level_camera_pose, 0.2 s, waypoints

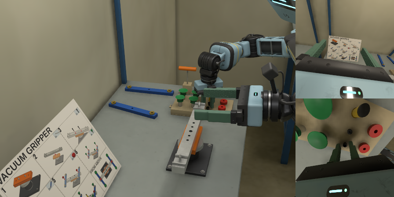R 222 774 1317, 0 100 0, 97 0 22, 26. L 107 388 672, -95 8 29, 29 9 95, 110. Base. Camera 825, -2 48 88, 100 5 0
R556693579500600500597500522026 L527597418405508529529509595110 B500500500

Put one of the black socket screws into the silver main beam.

R556694579
